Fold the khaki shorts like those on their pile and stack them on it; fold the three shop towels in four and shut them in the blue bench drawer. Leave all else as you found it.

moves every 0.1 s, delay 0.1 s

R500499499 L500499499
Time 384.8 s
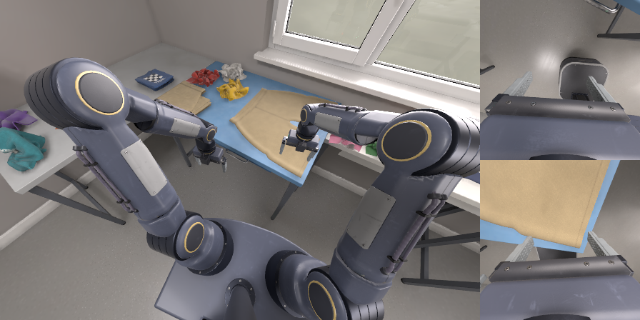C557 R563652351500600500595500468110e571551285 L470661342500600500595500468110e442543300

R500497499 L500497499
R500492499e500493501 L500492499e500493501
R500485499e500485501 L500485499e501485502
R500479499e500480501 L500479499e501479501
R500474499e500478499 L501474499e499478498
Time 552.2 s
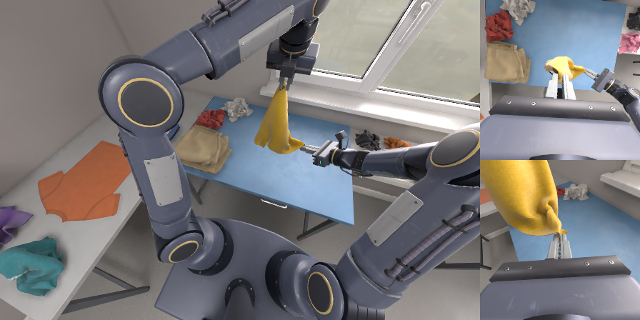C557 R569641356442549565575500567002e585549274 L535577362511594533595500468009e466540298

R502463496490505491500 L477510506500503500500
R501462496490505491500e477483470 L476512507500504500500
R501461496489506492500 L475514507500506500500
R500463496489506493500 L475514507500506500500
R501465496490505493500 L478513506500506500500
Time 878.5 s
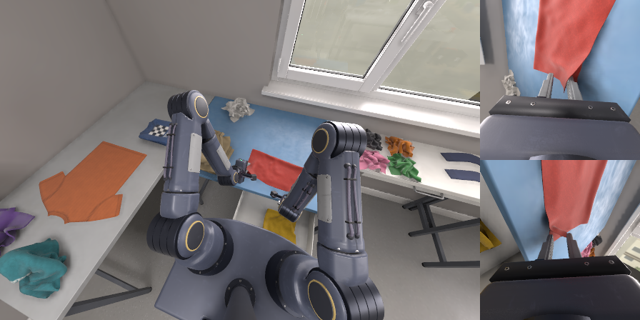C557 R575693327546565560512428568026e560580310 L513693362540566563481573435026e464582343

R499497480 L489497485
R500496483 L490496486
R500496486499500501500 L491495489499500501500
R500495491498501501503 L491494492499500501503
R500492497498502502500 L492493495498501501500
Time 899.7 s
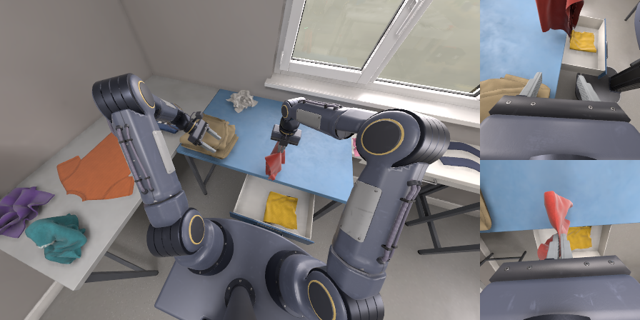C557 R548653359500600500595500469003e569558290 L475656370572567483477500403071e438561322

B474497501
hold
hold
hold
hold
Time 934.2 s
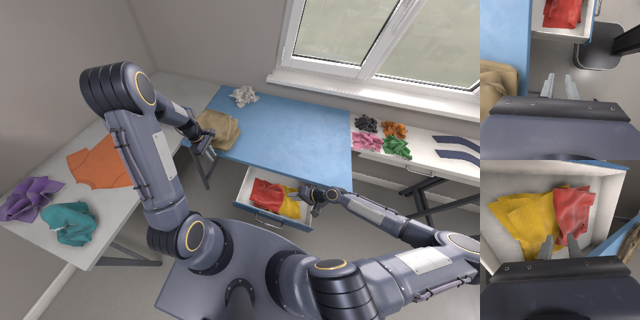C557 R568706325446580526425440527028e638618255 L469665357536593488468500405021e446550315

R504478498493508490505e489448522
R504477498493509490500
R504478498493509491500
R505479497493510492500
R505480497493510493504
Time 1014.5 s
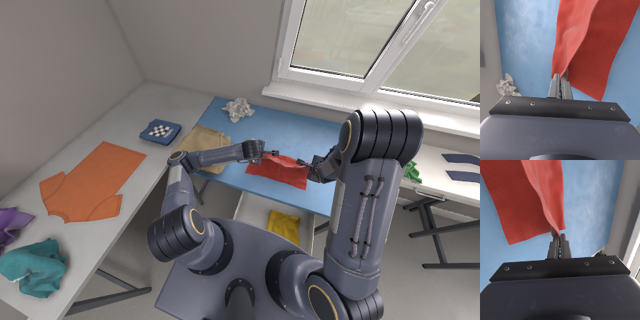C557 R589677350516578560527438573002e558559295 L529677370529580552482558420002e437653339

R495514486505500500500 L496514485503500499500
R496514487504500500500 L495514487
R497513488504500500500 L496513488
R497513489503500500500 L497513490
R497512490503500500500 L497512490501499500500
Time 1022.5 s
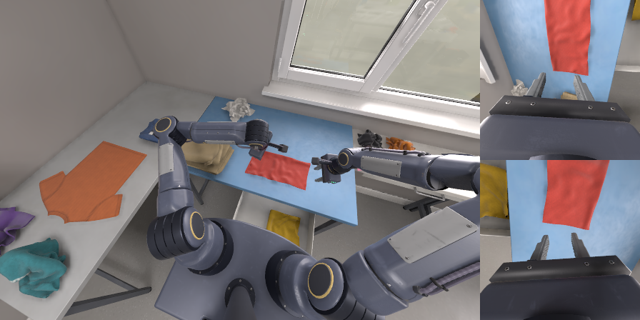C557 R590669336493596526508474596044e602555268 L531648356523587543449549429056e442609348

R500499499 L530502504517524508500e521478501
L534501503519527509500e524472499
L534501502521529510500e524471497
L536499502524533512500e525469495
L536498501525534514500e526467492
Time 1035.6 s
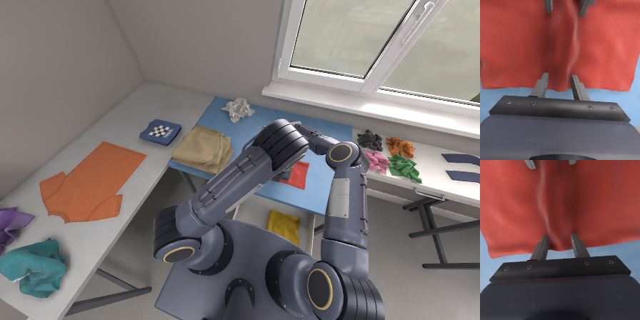C557 R561698377497600492407500536045e582606314 L550698349510596525593500464045e523573301

L499500499
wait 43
R499500499500500500494 L499500500500500500494
hold
hold
hold
hold
L500500499
R500500499500500500494 L500500499500500499494
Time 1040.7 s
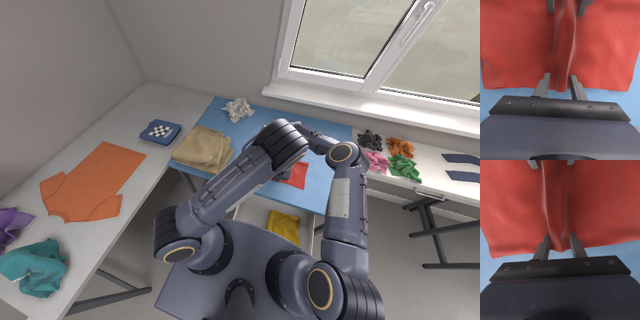C557 R561698377497600492407500536039e582606314 L550698349510596525593500464039e523573301

hold
hold
hold
R499500499500500500495 L499500500500500500495
hold
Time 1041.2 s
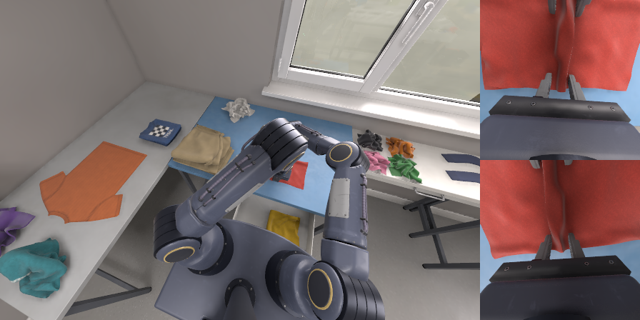C557 R561698377497600492407500536028e582606314 L550698349510596525593500464028e522573302

hold
L500500499
hold
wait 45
R500500499500500500494 L499500499501500500494
hold
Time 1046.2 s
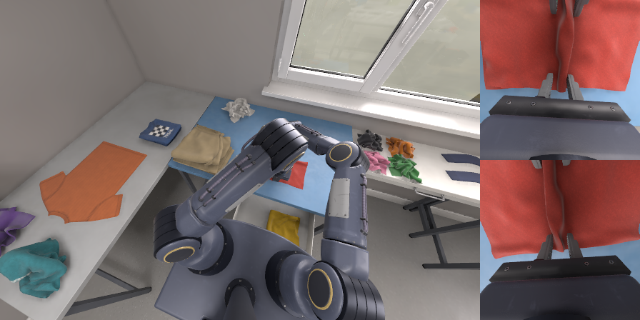C557 R561698377497600492407500536028e582606314 L550698349510596526593500464028e523573301

L499500500500500500500
L499500500
hold
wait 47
R499500499500500500496 L500500499500500500496
hold
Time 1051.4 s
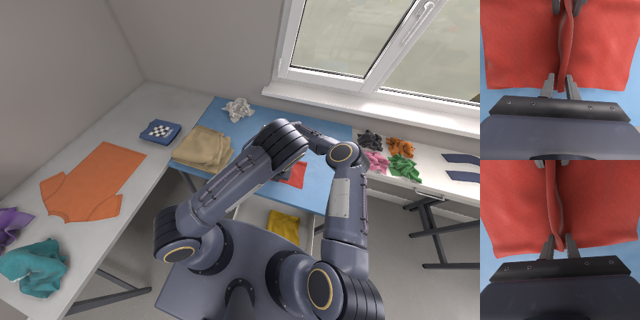C557 R561698377496600492407500536022e582606314 L550698349510596526593500464022e523573301

hold
hold
L499500500500500500497
hold
R500500499500500500495 L500500500500500500497
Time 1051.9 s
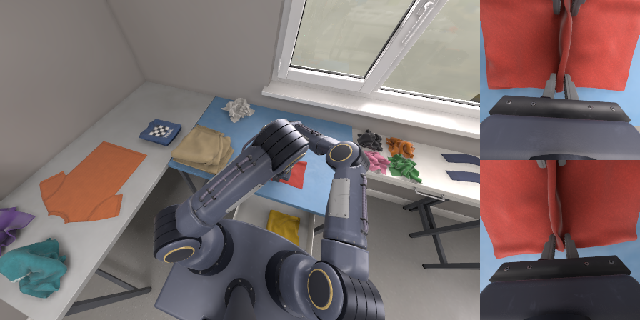C557 R561698377496600492407500536018e582606314 L550698349510596526593500464016e523573301

hold
hold
hold
R499499499500500499496 L499500499500500500497
hold
hold
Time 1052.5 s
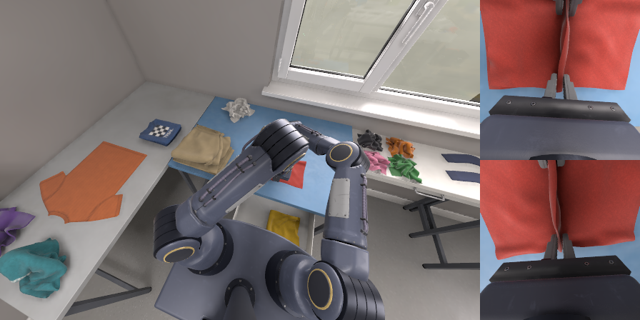C557 R561698377497600492407500536010e581605314 L550698349510596526593500464012e523573301

R500500500
R500500500500500500497 L499500500500500500495
R500499499
hold
L500500499
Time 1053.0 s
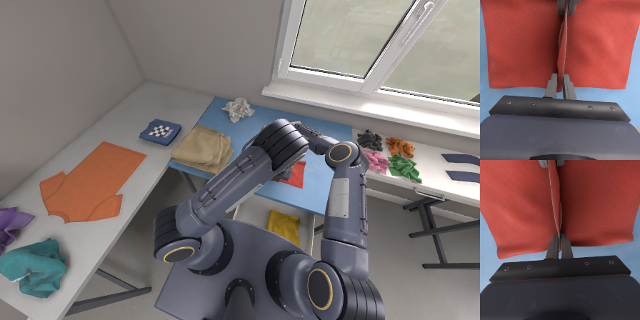C557 R561698377497600492407500536005e582605314 L550698349510596525593500464011e523573301

L500500499500500499494
hold
R499499499 L499499500
hold
hold
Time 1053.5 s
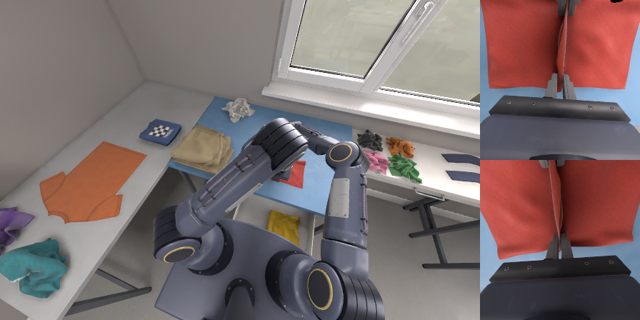C557 R561698377497600492407500536005e581605314 L550698349510596525593500464010e522573302

R499499500500500500495 L500500499
hold
R499500499
hold
hold
hold
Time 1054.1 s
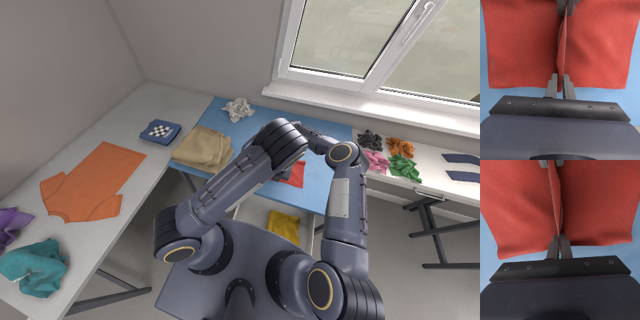C557 R561698377497600491407500536003e581605314 L550698349510596525593500464010e522573302

R500499499
hold
hold
L499499499
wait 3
R499490499 L500491500
R499480499 L500482499
R499475499 L499477499
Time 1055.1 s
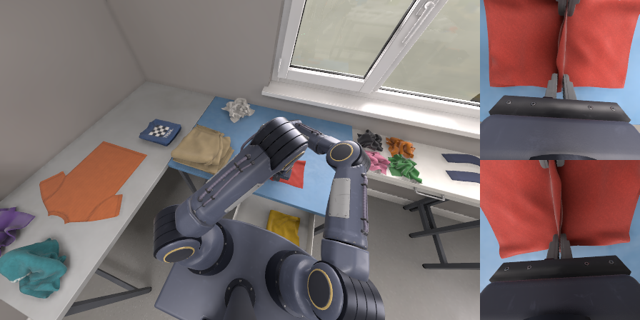C557 R561694377497600492407500536003e582603313 L550694348510596525593500464010e521570300

R499477499 L499477500
R500478499 L499478500
R500477500 L499478499
R500477499 L499478499
R499477499 L500477499
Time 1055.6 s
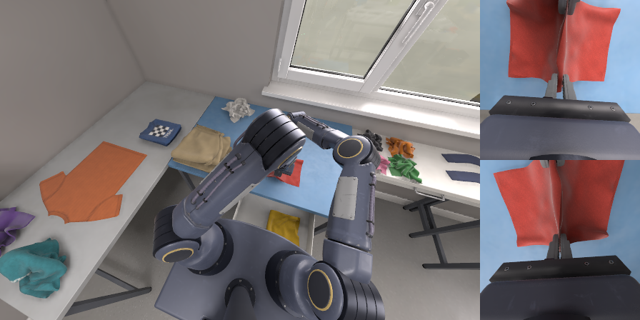C557 R561682377497600492407500536003e582595311 L550682349510596525593500464010e516562297

R499476499 L499477499
R499475499 L499476500
R500473499500501500500 L500473500500501500500
R500472499 L499472499
R500472499500501500500 L498472500500501500500
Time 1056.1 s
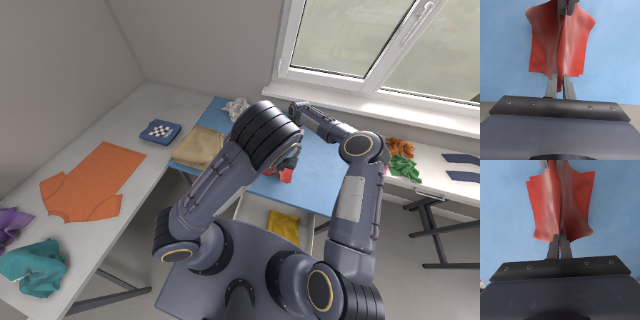C557 R561669377497600492407500537003e582588309 L550669349511596525593500463010e510555292

R500473499500501500500 L499473500500501500500
R500475499500502500500 L499475500500502500500
R500479499500502500500 L498479499
R500483499500502500500 L498483499500502500500
R500488498500503500500 L499488500500503500500
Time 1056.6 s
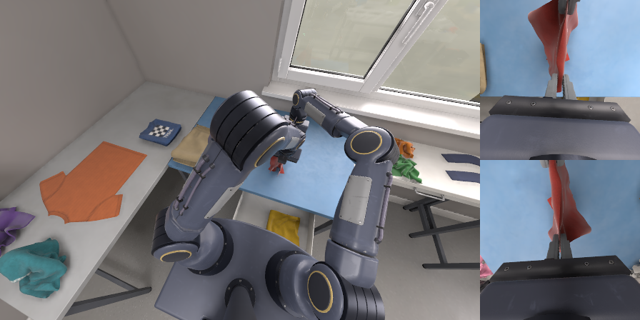C557 R561657377497600492408500540003e582583307 L549657349511596525592500460010e504549289

R501491498500504500500 L498492501500504500500
R501494499500505500500 L496494502500505500500
R500496499499508500500 L493496503500507501500
R499496498499510500500 L491496505500510501500
R500496498499512501500 L489496507499512500500
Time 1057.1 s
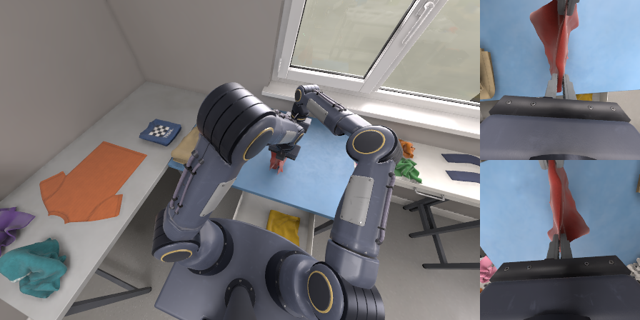C557 R562654377495600491414500551003e582582306 L547654351513596523586500449010e498547292

R500496498499514501500 L488497509499514500500
R500497498498516501500 L487497510499516501500
R499497497498517501500 L486497510499517501500
R499497497499517502500e505501499 L486497510499517501500
R500498497499517502500 L486497510499517501500
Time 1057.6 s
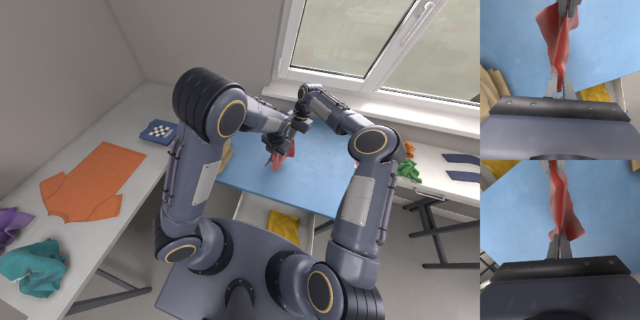C557 R562653376490599491432500573003e583581305 L540653356518597517568500427010e488546302

R500498498499517502500 L488498511499517501500e486504516
R499498498499517502500 L488498511499517501500
R499498497499517501500 L489499510499516502500
R499499497499516501500 L490499509499516502500
R499499497499515502500 L492499509499515502500
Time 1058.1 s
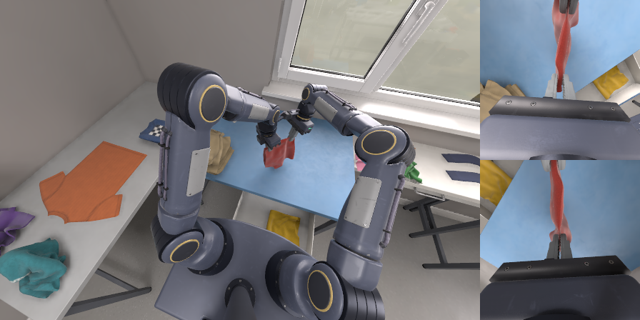C557 R562652375485599493458500591003e585579303 L534652362519598509542500409009e481548309

R499499497499514502500 L493499510500514501495
R499499496499514501500 L494500509500514501495
R498499496500514501500 L494500508499514502495
R497499496500514501500 L494500509500513502500
R497499496500514502500 L494500510500514502500
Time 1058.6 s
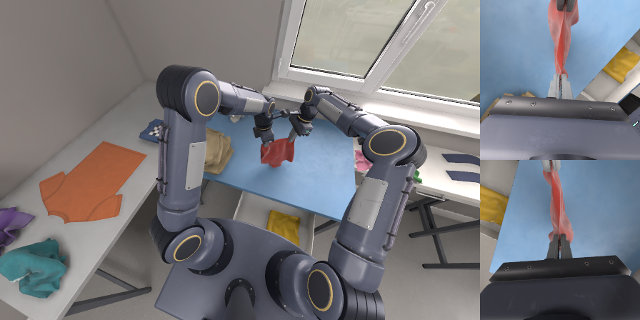C557 R561652374481598497483500599003e587576301 L531652368518598503517500401003e477552316

R496500495500514502500 L494500509500514501500
R497500495500514501500 L495500510500514501500
R496500495500514501500 L496500510500514502500
R496500495500514501500 L496501510500514502500
R496501494500514501500 L496501510500514502500
